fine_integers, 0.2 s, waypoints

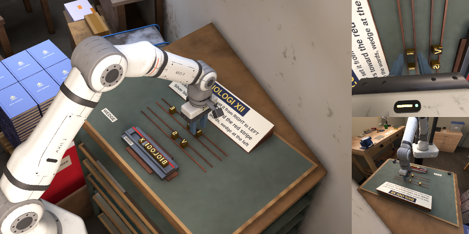R 596 -246 53, 0 0 -100, -91 41 0, 32. Camera -234 -567 1092, 60 29 -75, 44 -90 0
59603,-24582,5318,-17050,26375,8,3208

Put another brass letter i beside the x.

59619,-24582,4091,-17049,26376,-10,3208
